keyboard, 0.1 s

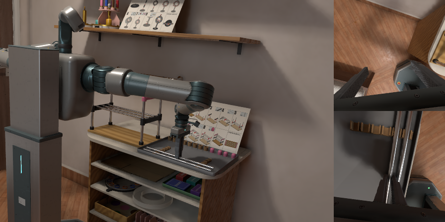R 109 577 1499, 0 100 0, -55 0 -84, 12. L -703 341 1999, 0 100 0, 99 0 -13, 128. Base. Camera 602, 2 22 98, 100 -8 0

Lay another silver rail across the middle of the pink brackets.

R> a2 r21 w1 x12
